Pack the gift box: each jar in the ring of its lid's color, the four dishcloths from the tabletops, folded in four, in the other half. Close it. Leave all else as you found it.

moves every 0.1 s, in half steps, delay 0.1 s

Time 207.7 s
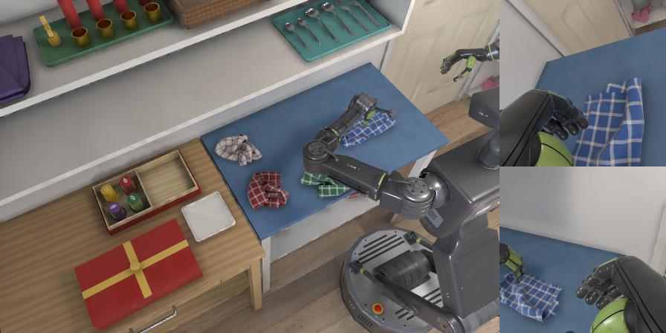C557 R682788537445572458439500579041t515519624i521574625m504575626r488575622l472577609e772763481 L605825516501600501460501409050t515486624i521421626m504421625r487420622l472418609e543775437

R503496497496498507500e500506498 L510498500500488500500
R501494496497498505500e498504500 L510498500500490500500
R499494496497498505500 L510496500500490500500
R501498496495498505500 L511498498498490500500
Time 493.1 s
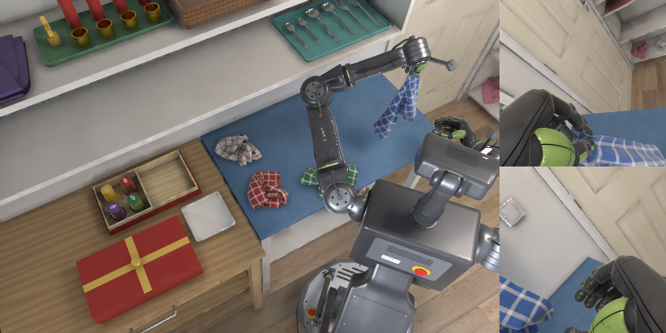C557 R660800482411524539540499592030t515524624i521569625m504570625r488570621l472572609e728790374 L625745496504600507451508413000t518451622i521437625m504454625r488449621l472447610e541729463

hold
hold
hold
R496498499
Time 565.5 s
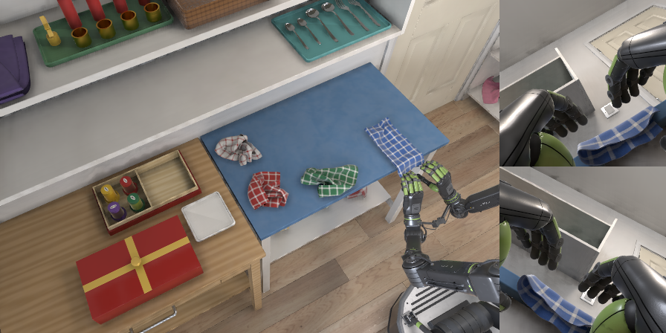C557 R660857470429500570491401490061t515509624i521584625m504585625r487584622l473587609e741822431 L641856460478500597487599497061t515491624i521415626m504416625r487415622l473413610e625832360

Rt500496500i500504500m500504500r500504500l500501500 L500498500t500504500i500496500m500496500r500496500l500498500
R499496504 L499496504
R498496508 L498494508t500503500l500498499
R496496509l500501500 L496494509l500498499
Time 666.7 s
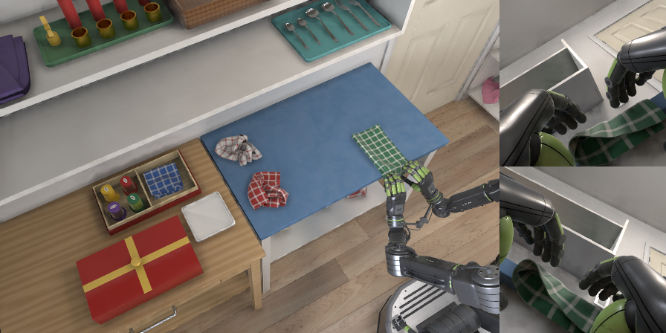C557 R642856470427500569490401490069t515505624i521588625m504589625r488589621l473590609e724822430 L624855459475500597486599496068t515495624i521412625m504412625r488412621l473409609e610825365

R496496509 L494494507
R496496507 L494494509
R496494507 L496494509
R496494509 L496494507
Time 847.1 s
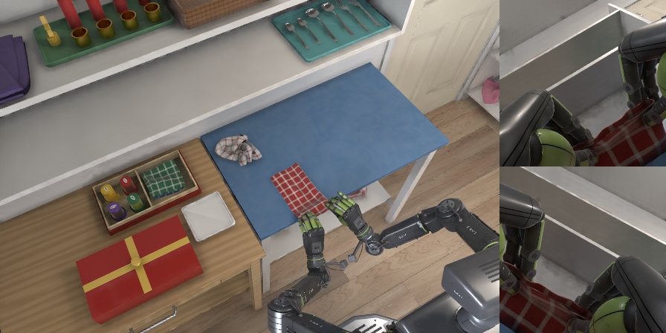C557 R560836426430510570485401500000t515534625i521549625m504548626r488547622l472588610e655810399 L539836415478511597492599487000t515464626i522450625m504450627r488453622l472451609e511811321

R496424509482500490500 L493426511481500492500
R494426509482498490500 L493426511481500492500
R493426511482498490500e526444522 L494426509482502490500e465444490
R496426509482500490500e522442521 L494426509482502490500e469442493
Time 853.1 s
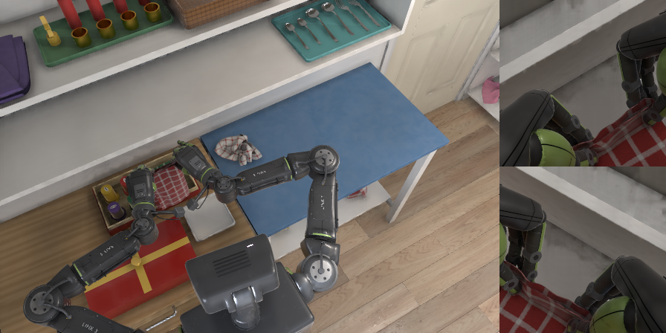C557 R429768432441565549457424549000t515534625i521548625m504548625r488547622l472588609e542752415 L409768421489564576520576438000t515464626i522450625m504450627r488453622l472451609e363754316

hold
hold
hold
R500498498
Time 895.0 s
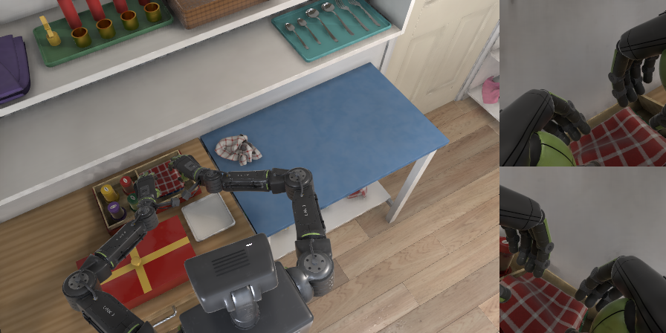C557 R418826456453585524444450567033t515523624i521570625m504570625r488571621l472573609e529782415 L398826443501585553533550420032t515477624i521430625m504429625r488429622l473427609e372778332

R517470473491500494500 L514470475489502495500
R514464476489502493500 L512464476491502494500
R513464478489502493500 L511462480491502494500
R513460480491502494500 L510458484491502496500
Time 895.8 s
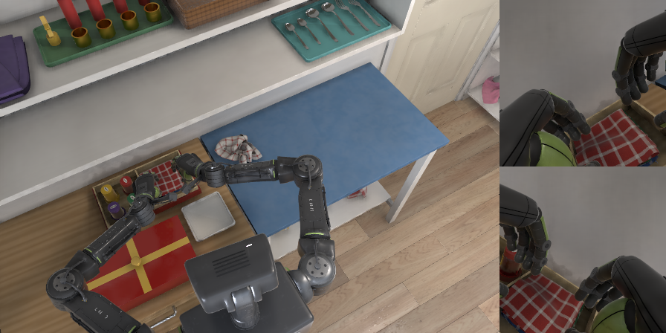C557 R424812447461591513442464573033t515523624i521571625m504570625r488571621l472573609e534767417 L403812434508591541535536413032t515477624i521430625m504429625r488429622l473427609e369762328

R509460488493502496500e500462498 L509462488493502496500
R507466489495500497500 L507468489495500497500
R506476491497500497500 L504476493494500499500
R503488495 L503486497
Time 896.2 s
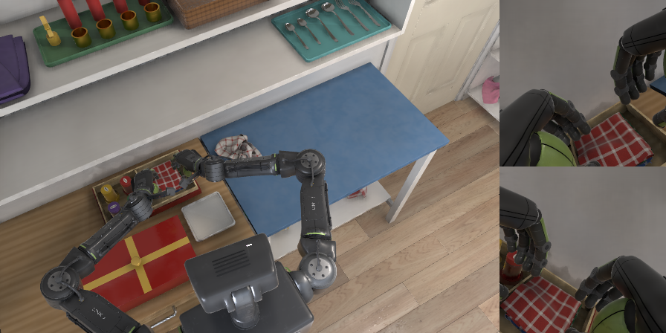C557 R426804444463592509442469576033t515523624i521571625m504570625r488571621l472573609e535759416 L405804432511592537535531411032t515477624i521430625m504429625r488429622l473427609e369755327

R501494496
hold
hold
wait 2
B499497500
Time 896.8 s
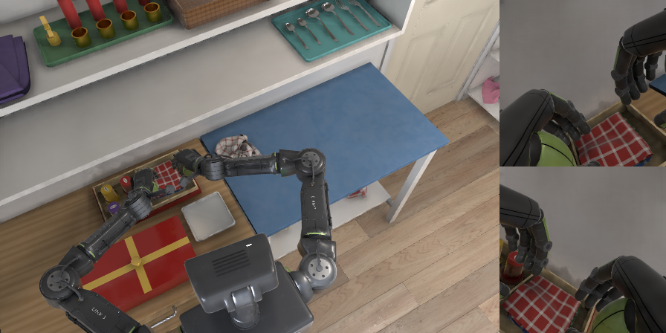C557 R426803444464593508442470576033t515523624i521571625m504570625r488571621l472573609e535758416 L405803432512593535534529411032t515477624i521430625m504429625r488429622l473427609e369754327

B497487500
B494473500
R512496503 B491460499
L516494502 B488450499
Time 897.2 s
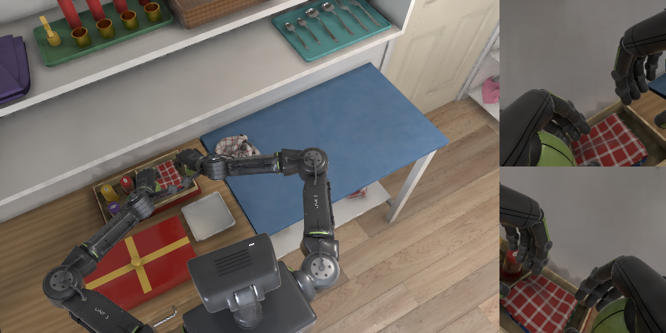C557 R428803444464593509442471576033t515523624i521571625m504570625r488571621l472573609e540758418 L407803432512593535535529411032t515477624i521430625m504429625r488429622l473427609e375754329

B487446499
B486445499
B487449499
L493500496500500498500 B490456499
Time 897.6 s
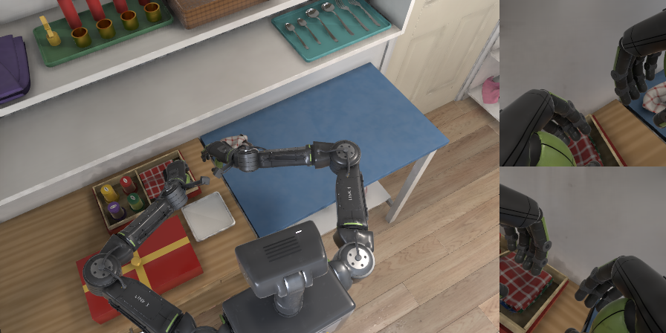C557 R455803452463593508442470576033t515523624i521571625m504570625r488571621l472573609e563758423 L434802439511593535534529411032t515477624i521430625m504429625r488429622l473427609e397754335

B493468500
B496482500
B498492500
B500489500
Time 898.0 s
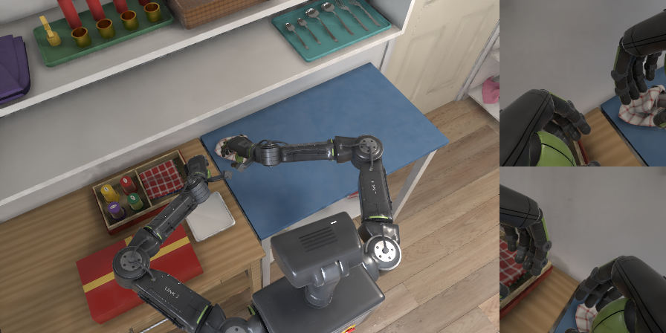C557 R470803456463593508442470576033t515523624i521571625m504570625r488571621l472573609e577758427 L448802443512593535534529411032t515477624i521430625m504429625r488429622l473427609e411754338

B501477500
B501463500
B501452499
B501445499
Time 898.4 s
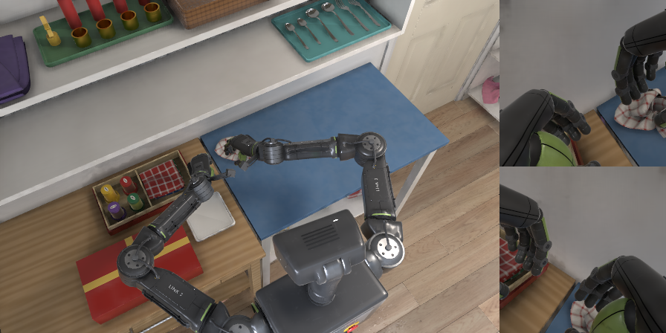C557 R475803459464593509442470576033t515523624i521571625m504570625r488571621l472573609e586758432 L454803447513593535534529411032t515477624i521430625m504429625r488429622l473427609e420754343

B501443500
B501445501
B501452500
B501461500
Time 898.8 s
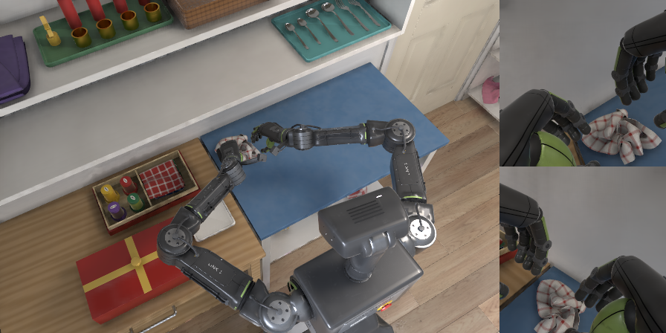C557 R499803472463593508442470576033t515523624i521571625m504570625r488571621l472573609e606758443 L477802460512593535534529411032t515477624i521430625m504429625r488429622l473427609e440754355

B500471500
B500485500
hold
hold
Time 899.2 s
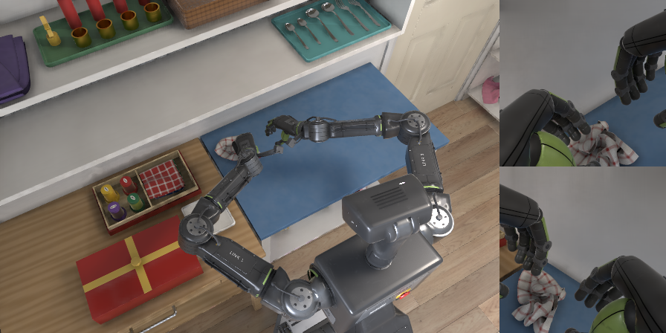C557 R510803478463593508443470576033t515523624i521571625m504570625r488571621l472573609e617758449 L489803466512593535534529411032t515477624i521430625m504429625r488429622l473427609e452754361

hold
hold
hold
hold
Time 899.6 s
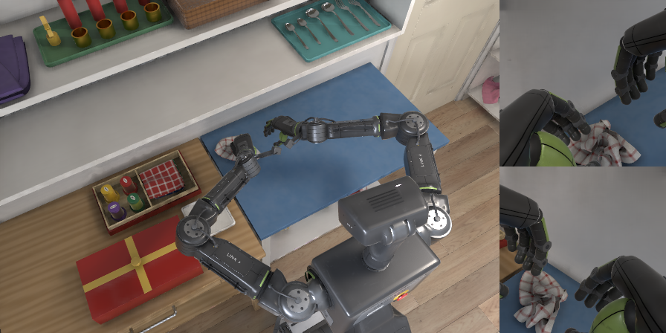C557 R509803477464593509442470576033t515523624i521571625m504570625r488571621l472573609e618758449 L487803465513593535534529411032t515477624i521430625m504429625r488429622l473427609e451754361

hold
hold
hold
B499498503
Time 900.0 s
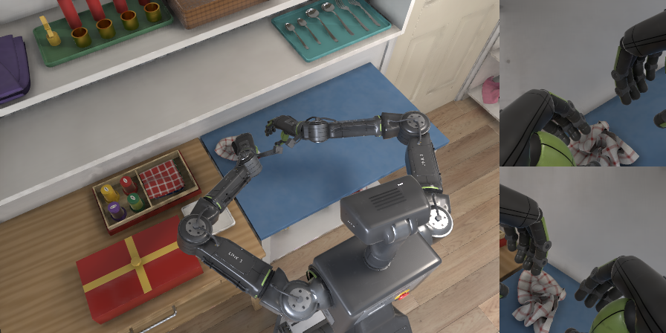C557 R509803478464593509442470576033t515523624i521571625m504570625r488571621l472573609e618758449 L488803465512593535534529411032t515477624i521430625m504429625r488429622l473427609e452754361

B497491511
B495482522
B492473533
B489465542
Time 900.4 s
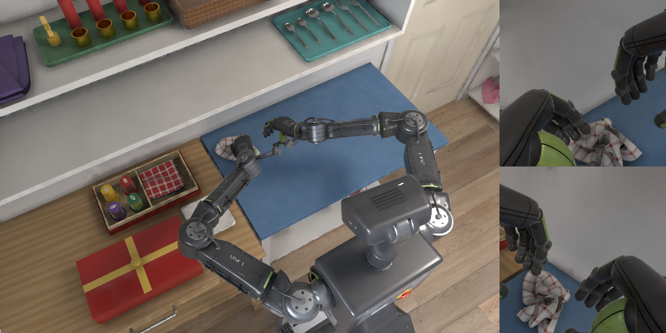C557 R507803476464593507440471574033t515523624i521571625m504570625r488571621l472573609e618758452 L486803463512593535537529412032t515477624i521430625m504429625r488429622l473427609e455754358

B487457552
B486450560
B485444568
B485440572
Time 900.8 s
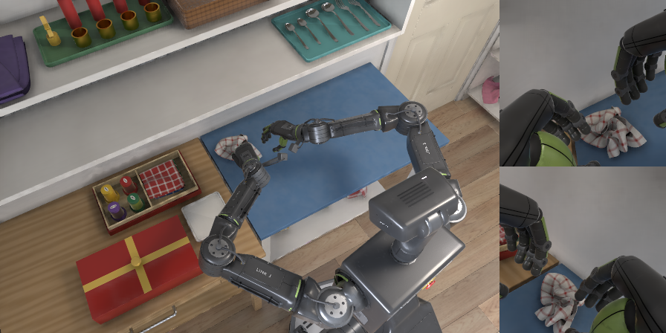C557 R507803470463593503431470566033t515523624i521571625m504570625r488571621l472573609e618758462 L487802455507593537548529417032t515477624i521430625m504429625r488429622l473427609e471754344

B484436577
B483435578
B483433580
B483433581
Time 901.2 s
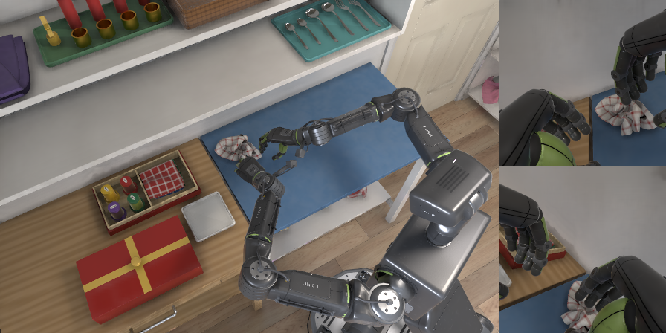C557 R505803459463593494417470547033t515523624i521571625m504570625r488571621l472573609e615758476 L490803440498593537567529431032t515477624i521430625m504429625r488429622l473427609e498754330

B483436578
B484439574
B485443569
B486449562
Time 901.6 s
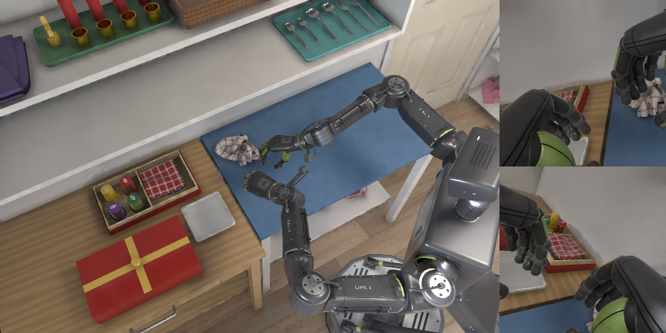C557 R506803449466593485408470527033t515523624i521571625m504570625r488571621l472573609e609758491 L496802426489593535581529449032t515477624i521430625m504429625r488429622l473427609e529754321

B488456553
B490463544
B491471536
B493480525
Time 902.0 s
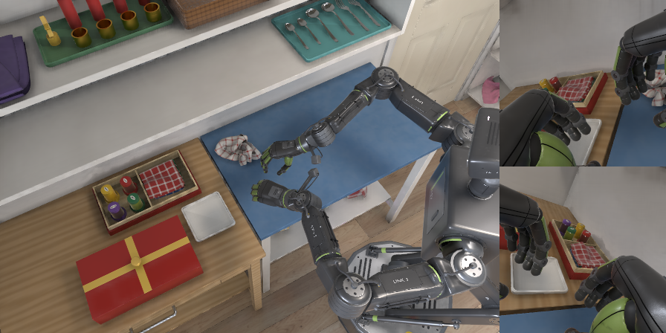C557 R507803442469593480405470511033t515523624i521571625m504570625r488571621l472573609e602758500 L501803418483593533588529463032t515477624i521430625m504429625r488429622l473427609e552754319

B496489513
hold
hold
hold
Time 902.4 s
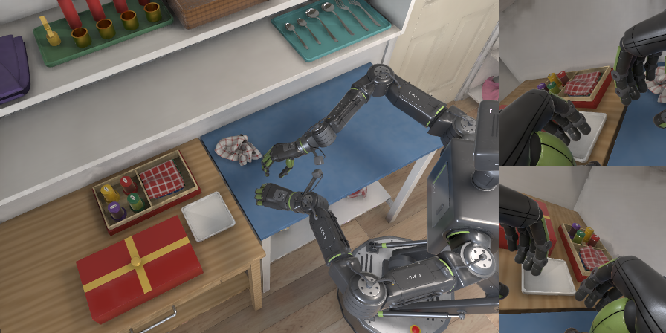C557 R509803439470593478405470506033t515523624i521571625m504570625r488571621l472573609e600758502 L504802415482593532590529467032t515477624i521430625m504429625r488429622l473427609e559754319

hold
hold
hold
hold
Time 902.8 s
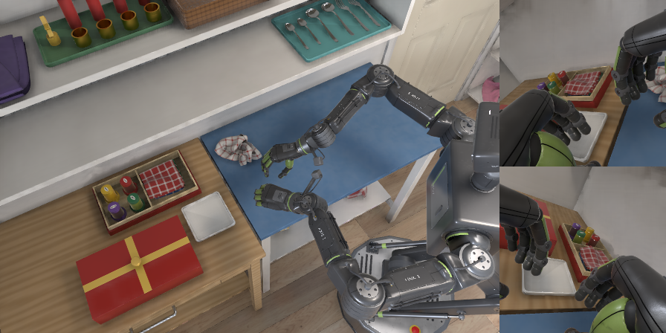C557 R508803439470593478405470506033t515523624i521571625m504570625r488571621l472573609e601758502 L503803415482593532590529467032t515477624i521430625m504429625r488429622l473427609e558754319

hold
R503500507503500503500r500499500l500499500 L510498494506496499500t500504500i500496500m500496500r500496500l500496500
R505502515505500505500t500504500i500497500m500499500 L517496490513492499500
R506506526509500506500t500500501i500499500m501500500 L526494485521486497500
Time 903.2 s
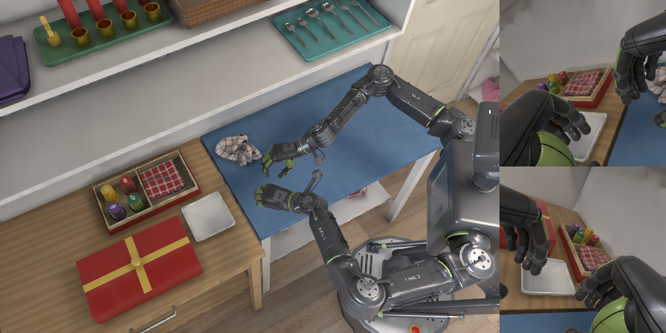C557 R508803440469593479405469506033t515523624i521571625m504570625r488571621l472573609e601758503 L504802415481592534590530468033t515477624i521429625m504429625r488429622l473426610e559755318

R505508532510500509500t500505499i500497499m500498499 L530492484526484496500
R504510534510500509500t500499500i500501500m500499500 L533494483528482496500
R506510534510502509500i500501500 L533494483528482496500
R506510534512502509500t500498501 L533494483528482494500e510528474
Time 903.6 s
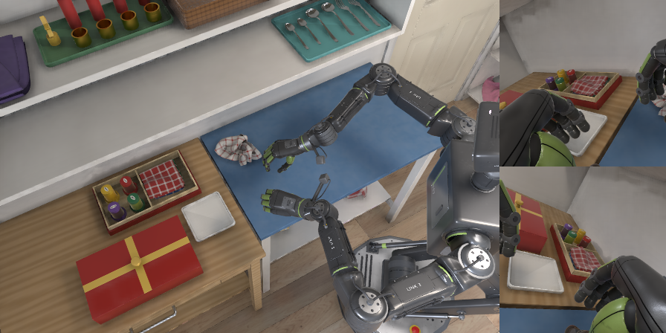C557 R509805446464592485407464504028t515526624i521568625m504569625r488570621l472572609e604761506 L510801412479586547594532484040t515480624i521426625m504425625r488426622l473423609e560761311

R504510534512500509500 L533494483528482496500e510528476
R504510536512500509500e510506509 L534494485528482496500e511532478
R504510534512500511500 L534494485528482496500e510532482
R503514533510500511500 L534496487528482496500e508532483
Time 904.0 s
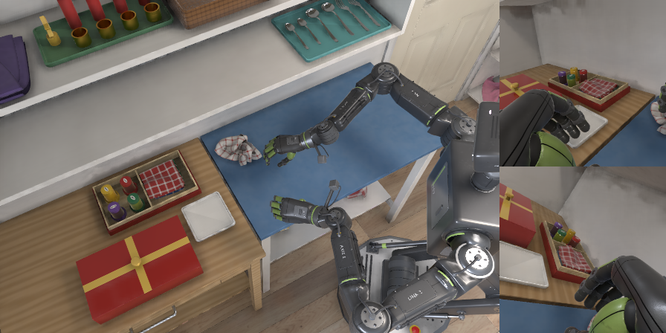C557 R509807454458590494409458501030t515524625i521569625m504569625r488570621l472572609e607763509 L516800409473575560595530504040t515480624i521426625m504425625r488425622l473423609e563767305

R502516537508500510500 L536496488530482497500e509534490
R500522543504500509500 L537498490528484494500
R497522547502500511500 L539494491530484497500
R499534547500498510500 L541500491528484496500
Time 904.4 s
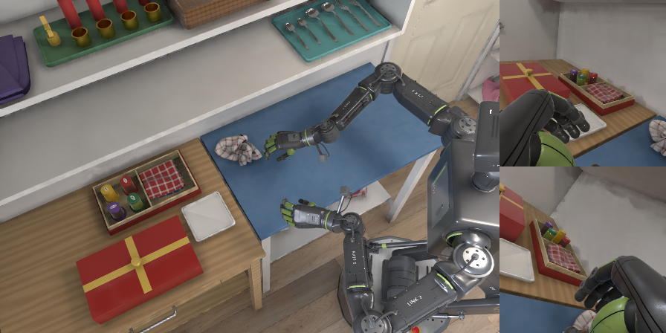C557 R509810462452588499412452498030t515524625i521570625m504569625r488570621l472572609e612766513 L522799407467563570594526521040t515480624i521426625m504425625r488425622l473423609e565774303

R497530547499498512500 L541496493530484497500
R497532549499498512500 L542496495530482497500
R497532547499498512500 L542496495528484496500
R495532546499498512500 L542496497528484496500e502552519
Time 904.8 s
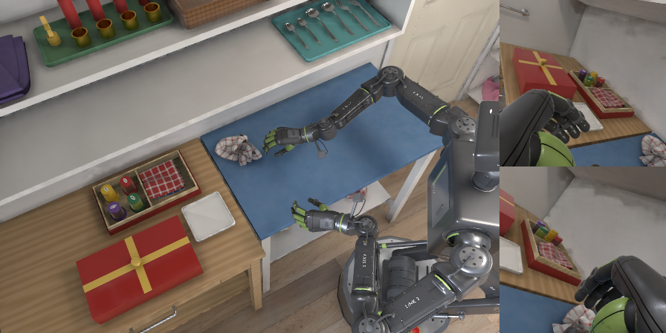C557 R508817472445584498416445497030t515524625i521570625m504569625r488570621l472572609e617774516 L530798406460548578591517537040t515480624i521426625m504425625r488425622l473423609e566783304

R496530544500500510500 L538496496528484496500e509568525
R497526538500500510500 L536498496525486498500e515570524
R497520532500500508500 L528496494521488499500e518560521
R498516524501500506500 L521498497515490497500e514548518
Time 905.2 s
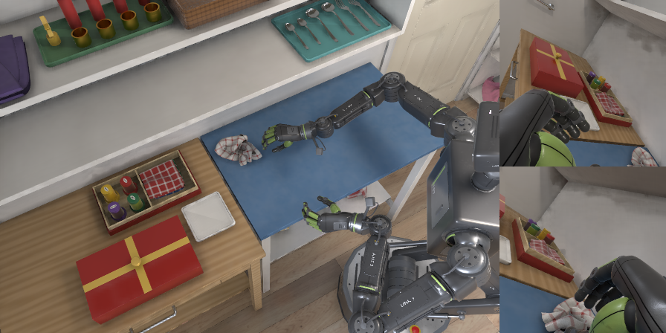C557 R507825483438579497422438497030t515524625i521570625m504569625r488570621l472572609e622783517 L539797405450532581586505551040t515480624i521426625m504425625r488425622l473423609e568796308

R501510515 L515498497511494498500e511534515
R501504506500500502500 L509498498
hold
hold
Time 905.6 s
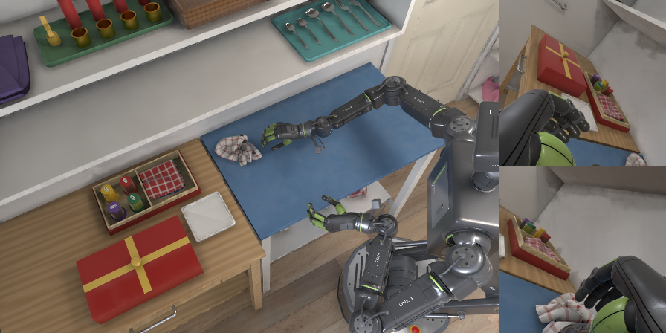C557 R506828487436577497423436496030t515524625i521570625m504569625r488570621l472572609e624788517 L542797405447526580583500555040t515480624i521426625m504425625r488425622l473423609e570803311

hold
hold
hold
L500498498
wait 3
R498502501t500489499i500511500m500512500r500511500l500511500
R495508505500500502500t500481499i500519500m500518500r500515501l501516501
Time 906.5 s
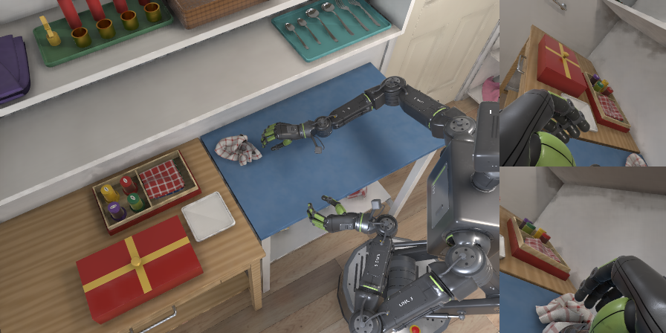C557 R506828486436577497423436496031t515524625i521570625m504569625r488570621l472572609e624788517 L542797405447526580583500555040t515480624i521426625m504425625r488425622l473423609e570803311

R490512506t500483500m500518500r500515501
R490512506m500510500r500510500
R490510506500500502500l500503499
R490510506t500499500
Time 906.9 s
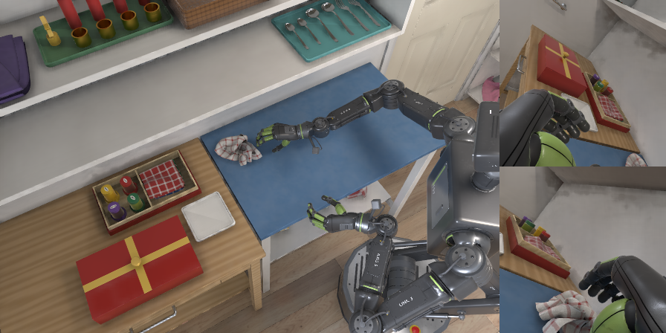C557 R504831488435576497424435497067t515506625i521588625m504588625r488587622l473587610e623791515 L542797405447526580583500555040t515480624i521426625m504425625r488425622l473423609e570803311

R491512504501500502500
R490510506
R490512506500500502500
R490512506
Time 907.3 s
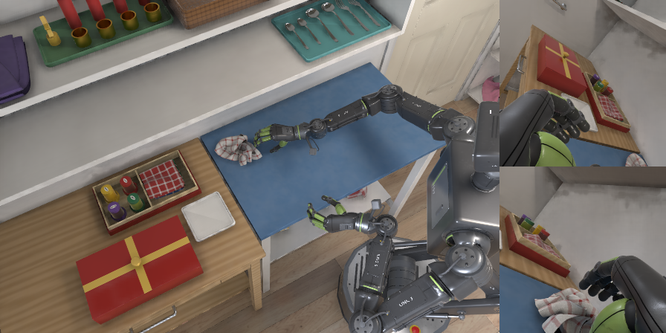C557 R501834490434575497425434496068t515506625i521588625m504588625r488589622l473590609e622795513 L542797405447526580583500555040t515480624i521426625m504425625r488425622l473423609e570803311

R490514506500500502500
R490510506
R493510504
R495508503
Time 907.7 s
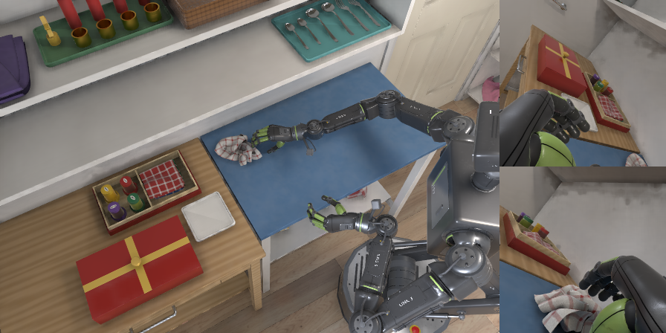C557 R499837491434575496425433496068t515506625i521588625m504588625r488589622l473590609e621799510 L542797405447526580583500555040t515480624i521426625m504425625r488425622l473423609e570803311

R497502503
hold
R500496498
hold
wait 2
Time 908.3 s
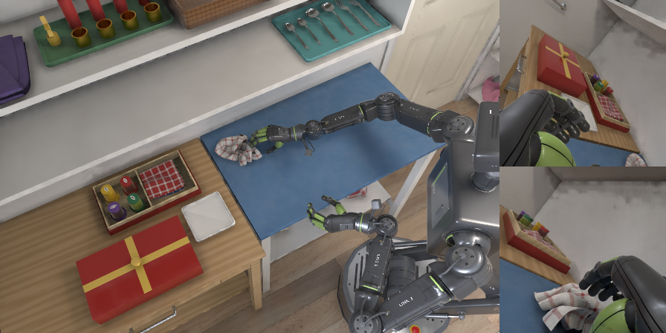C557 R498838492434575497425433496068t515506625i521588625m504588625r488589622l473590609e620801509 L542797405447526580583500555040t515480624i521426625m504425625r488425622l473423609e570803311

R494498499500500502500
R488498499
R486498499501500502500
R484496496501500504500
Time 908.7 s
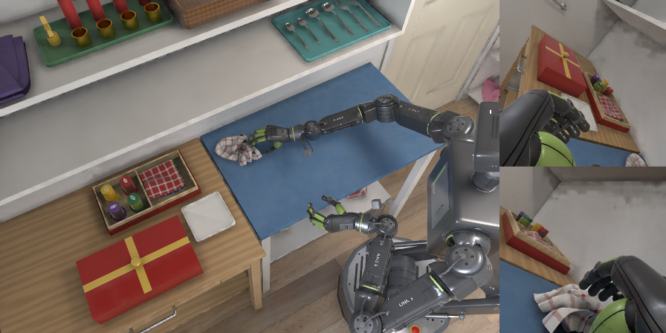C557 R496838492433574496426433497068t515506625i521588625m504588625r488589622l473590609e619802508 L542797405447526580583500555040t515480624i521426625m504425625r488425622l473423609e570803311

R485498492
R485498492
R486496491
R486496491
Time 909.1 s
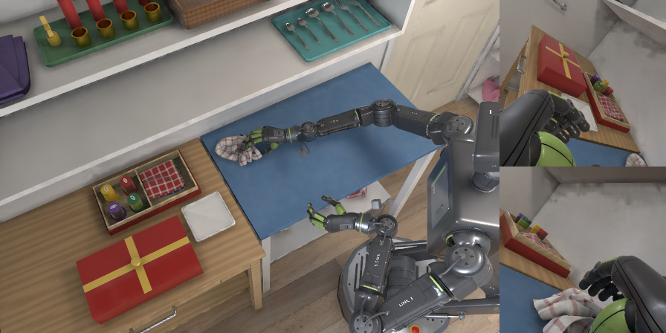C557 R492838491432573496427432496068t515506625i521588625m504588625r488589622l473590609e616804505 L542797405447526580583500555040t515480624i521426625m504425625r488425622l473423609e570803311

R486494489
R488496491
R488494491500502500500
R490492491500506500500
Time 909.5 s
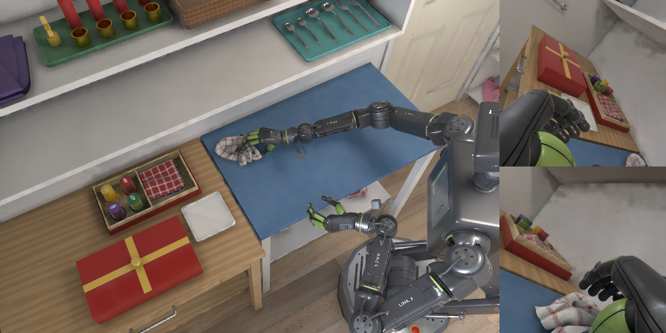C557 R489838489432573497427432496068t515506625i521588625m504588625r488589622l473590609e613804502 L542797405447526580583500555040t515480624i521426625m504425625r488425622l473423609e570803311

R496486491500510500500e485474505
R500484492500516500500
R503482497500518500500
R505486497500518500500
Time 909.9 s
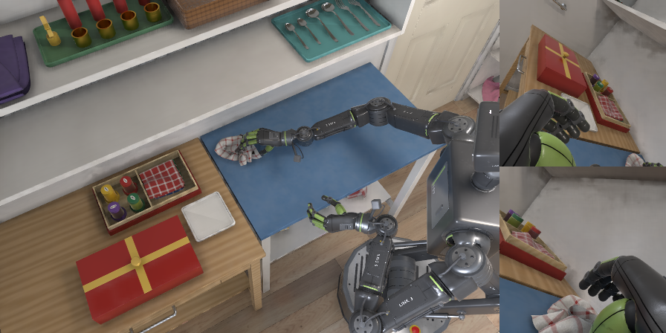C557 R488836487432573503427432503068t515506625i521588625m504588625r488589622l473590609e611800503 L542797405447526581583500555040t515480624i521426625m504425625r488425622l473423609e570803311

R504486499500518500500
R503486497500518500500
R503486497500518500500
R505488497500516498500e489490495
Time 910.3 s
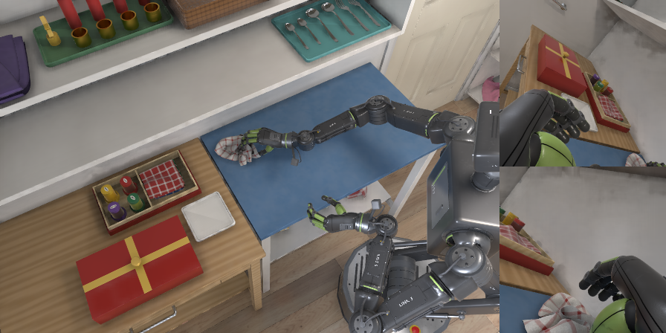C557 R488833488432573511428431512068t515506625i521588625m504588625r488589622l473590609e609798503 L542797405447526580583500555040t515480624i521426625m504425625r488425622l473423609e570803311

R504486499500516498500e489490495
R505486497502516500500e491494494
hold
R500496498500504500500
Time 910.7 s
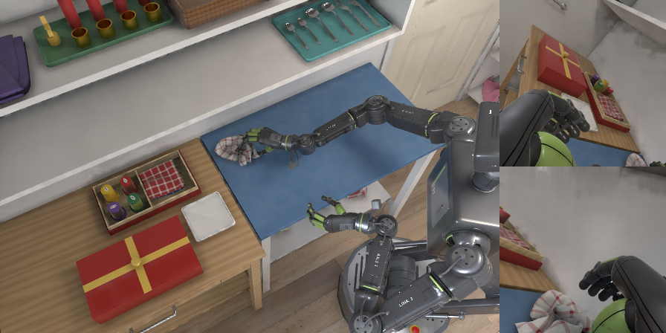C557 R489831488435573520430432521068t515505625i521588625m504588625r488589622l473590609e607796502 L542797405447526580583500555040t515480624i521426625m504425625r488425622l473423609e570803311

R500496500
hold
hold
hold
R503500497506494499500t500511500i500488500m500489500r500489500l500489500
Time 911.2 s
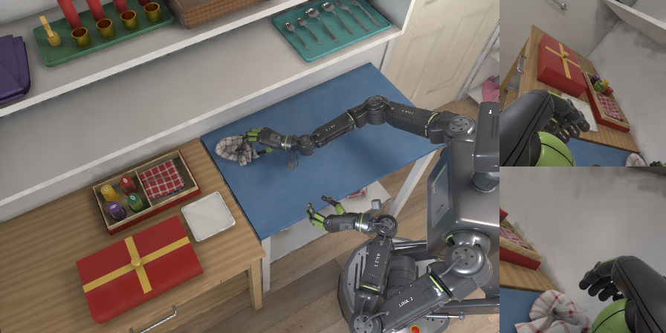C557 R489831488435573520430432522068t515505625i521588625m504588625r488589622l473590609e607796501 L542797405447526580583500555040t515480624i521426625m504425625r488425622l473423609e570803311

R505502495513488499500t500503500i500497500m500499500r500494500l500495500
R505504495516486500500t500503500i500496500m500496500r500497500l500498500
R505504495516486500500t500503500i500496500m500495500r500496500l500498500
R505506495516486500500t500503500i500495500m500495500
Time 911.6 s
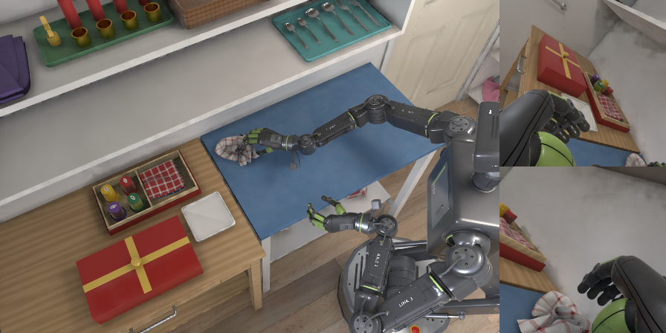C557 R489832487434572521429431511058t515510625i521583625m504584626r488582622l473584609e608796502 L542797405447526581583500555040t515480624i521426625m504425625r488425622l473423609e570803311

R503504495515486499500t500503500i500495500m500495500l500496500
R503504495515484499500t500504500m500497500l500498500
R505502495516484500500t500505500i500497500r500495500l500495500
R505504495516486500500t500503500i500499500r500499500l500499500
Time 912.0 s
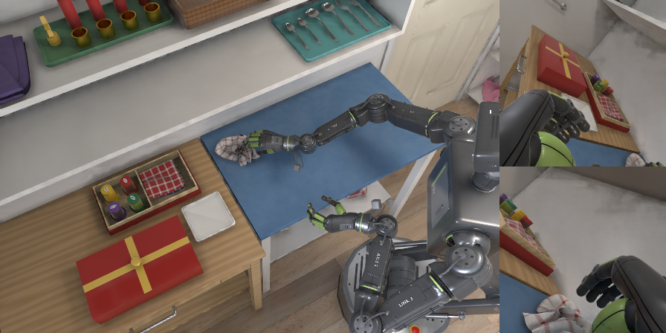C557 R490833486432570522428431496049t515514625i521577625m504578626r488578622l473580610e609796503 L542797405447526580583500555040t515480624i521426625m504425625r488425622l473423609e570803311

R506504493516486500500t500504499i500496499m500497499r500493500l500493500
R505504495516486500500t500500499i500501500m500500499r500502500l500502500
R503504495515486499500t500499500m500501500
R503504495515486499500
